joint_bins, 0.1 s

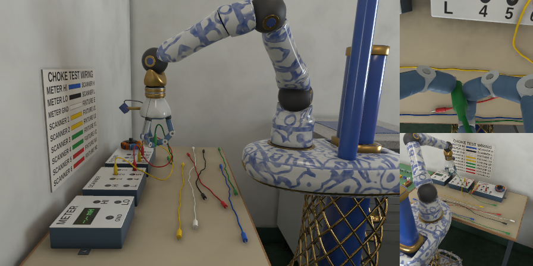R joints -57 45 -60 100 41 62 98, 515 116 974, 0 -5 -100, -42 -91 4, 6, tips 0 -20 132, 6 1 129, -6 4 130. Torso joints 568. Base. Camera 413 1010 1210, -3 -98 -21, -100 3 3

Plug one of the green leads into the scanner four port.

140 138 130 108 125 139 132 0 128 128 128 128 128 128 128 128 128 128 128 128 128
